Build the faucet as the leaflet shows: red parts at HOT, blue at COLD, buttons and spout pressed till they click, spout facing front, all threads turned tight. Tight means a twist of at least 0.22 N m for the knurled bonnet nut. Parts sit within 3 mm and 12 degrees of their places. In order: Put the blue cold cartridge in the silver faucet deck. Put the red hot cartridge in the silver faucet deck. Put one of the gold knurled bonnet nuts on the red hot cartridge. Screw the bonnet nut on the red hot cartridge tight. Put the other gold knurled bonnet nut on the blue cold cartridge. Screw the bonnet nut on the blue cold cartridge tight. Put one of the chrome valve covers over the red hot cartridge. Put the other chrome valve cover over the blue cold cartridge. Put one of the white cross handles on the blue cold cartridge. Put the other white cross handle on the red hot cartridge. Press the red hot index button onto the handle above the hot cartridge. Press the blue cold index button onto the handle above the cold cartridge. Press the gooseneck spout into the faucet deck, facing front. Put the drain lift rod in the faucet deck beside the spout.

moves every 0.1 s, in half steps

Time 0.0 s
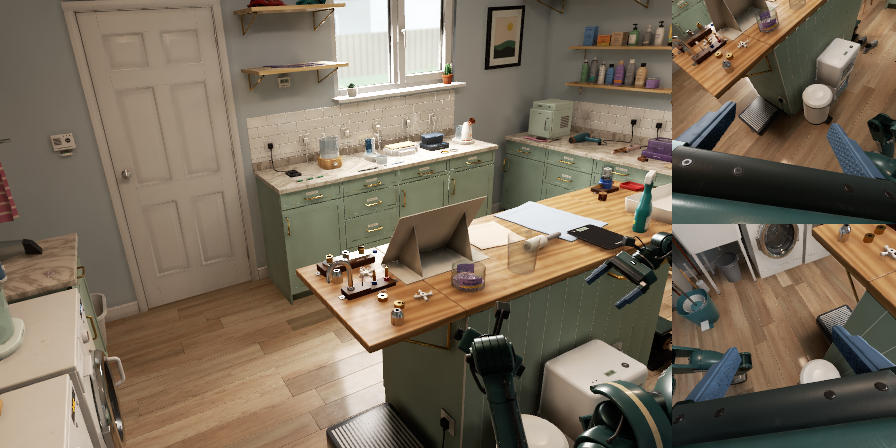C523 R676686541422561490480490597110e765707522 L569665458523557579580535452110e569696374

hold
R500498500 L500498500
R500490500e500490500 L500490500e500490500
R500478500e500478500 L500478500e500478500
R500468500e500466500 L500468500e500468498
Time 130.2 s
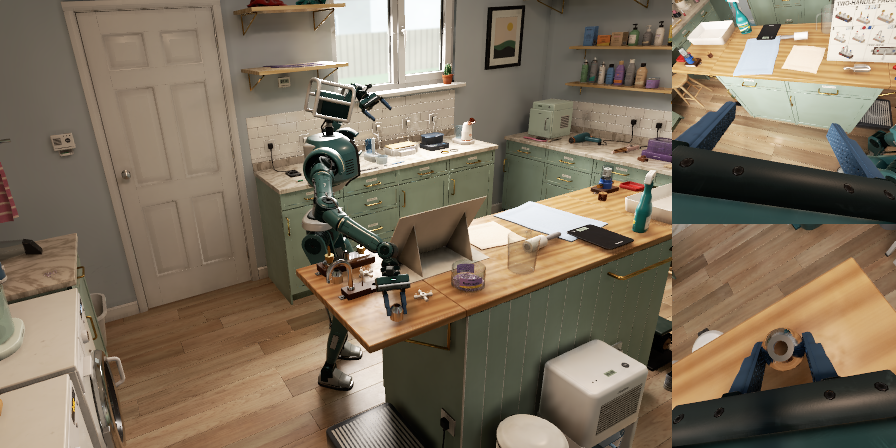C523 R537726591508583444401500486044e480659669 L556611893562557445422535448110e481643930

R489440559502482500500
R488432571502480500500
R487432575502478500500
R489436581502476500500
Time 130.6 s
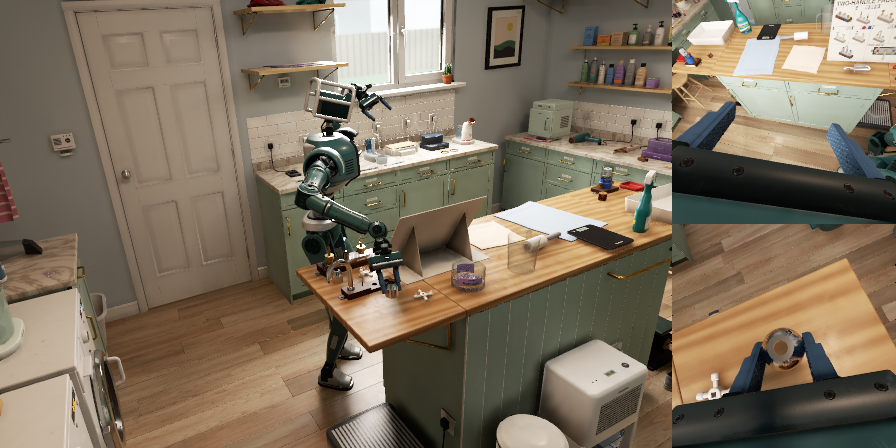C523 R535711606516582446404500471044e463644668 L556611893562557445422535448110e481643930

R488444589502474500500
R488456595502472500500
R485468601502470500500
R485482605504470500500
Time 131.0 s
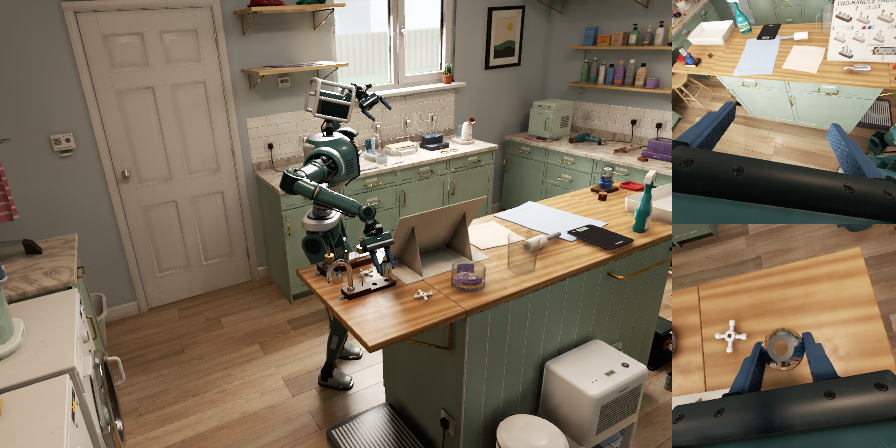C523 R532702626527582450413500451044e451630672 L556611893562557445422535448110e481643930

R484494607504470500500e456458524
R484498607502468500500
R485500605502468500500
R485500599502472500500
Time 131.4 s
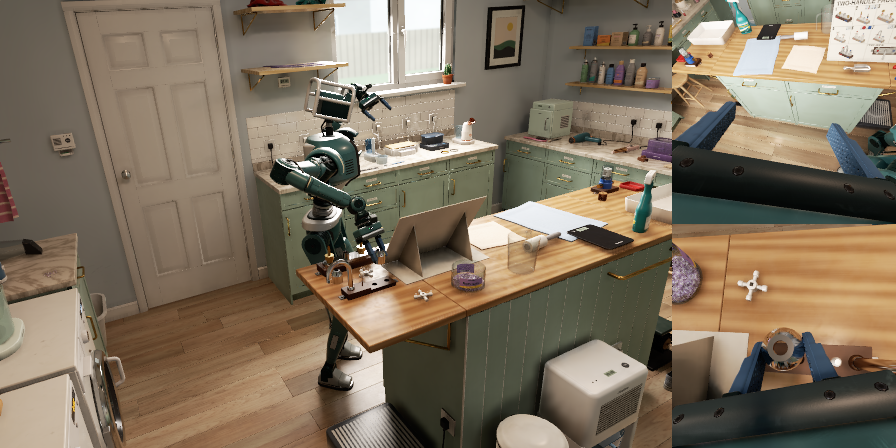C523 R529702649537583458426500433044e443622677 L556611893562557445422535448110e481643930

R488500587502474500500
R492500568500480500500
R494500546500486500500
R498500522
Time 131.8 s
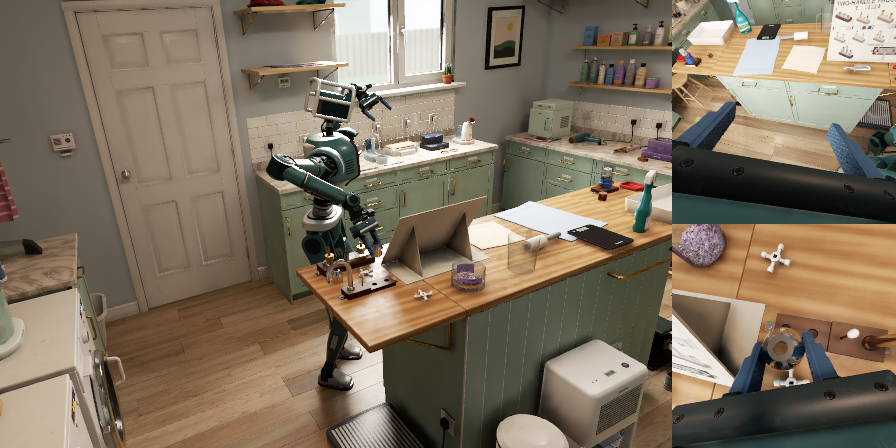C523 R527701662542583463435499424044e439618680 L556611893562557445422535448110e481643930

hold
hold
R500500500
B500500499
B499499493
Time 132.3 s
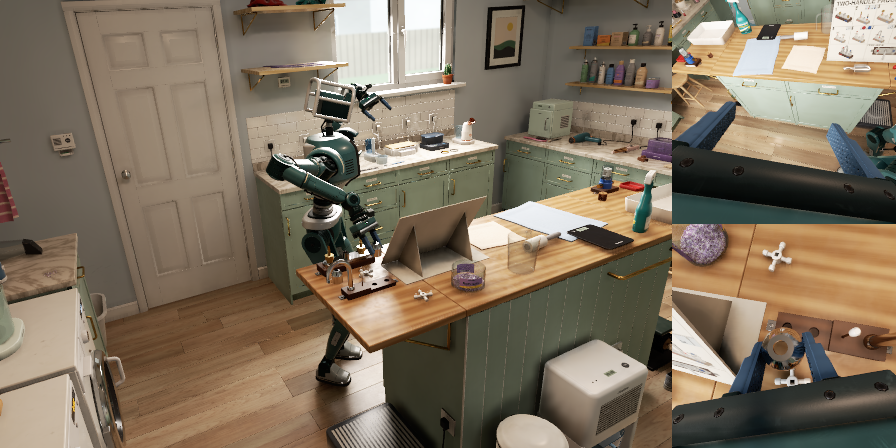C523 R527702662542583464435500424044e439618680 L556611893562557445422535449110e481643930

B497499482
B495498469
B494497456
B493497445
